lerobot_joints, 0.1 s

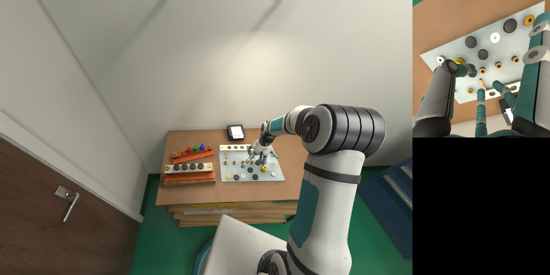R joints -13 36 104 1 39 -26, 574 125 987, 0 1 -100, 77 63 0, 49, tips 0 -32 147, 113 -37 129, 19 26 146, -19 26 147, -112 -36 130. Torso joints 796. Base. Camera 14 218 1738, 60 25 -76, 39 -92 0
{"j1.pos": -13.4, "j2.pos": 36.0, "j3.pos": 104.3, "j4.pos": 0.7, "j5.pos": 39.5, "j6.pos": -26.4, "grip.pos": 31, "thumb_x.pos": 0.0, "thumb_y.pos": -32.4, "thumb_z.pos": 146.8, "index_x.pos": 112.6, "index_y.pos": -36.7, "index_z.pos": 129.4, "middle_x.pos": 19.1, "middle_y.pos": 26.5, "middle_z.pos": 146.4, "ring_x.pos": -18.9, "ring_y.pos": 25.8, "ring_z.pos": 146.7, "little_x.pos": -111.7, "little_y.pos": -36.2, "little_z.pos": 130.3, "t1.pos": 795.9, "forward.pos": 0.0, "left.pos": 0.0, "turn_left.pos": 0.0}

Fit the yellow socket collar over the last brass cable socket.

{"j1.pos": -8.3, "j2.pos": 39.9, "j3.pos": 104.2, "j4.pos": 0.2, "j5.pos": 35.7, "j6.pos": -31.0, "grip.pos": 31, "thumb_x.pos": 0.0, "thumb_y.pos": -31.8, "thumb_z.pos": 146.9, "index_x.pos": 112.5, "index_y.pos": -36.8, "index_z.pos": 129.5, "middle_x.pos": 18.6, "middle_y.pos": 26.3, "middle_z.pos": 146.4, "ring_x.pos": -18.9, "ring_y.pos": 25.7, "ring_z.pos": 146.7, "little_x.pos": -114.2, "little_y.pos": -37.1, "little_z.pos": 127.7, "t1.pos": 795.9, "forward.pos": 0.0, "left.pos": 0.0, "turn_left.pos": 0.0}
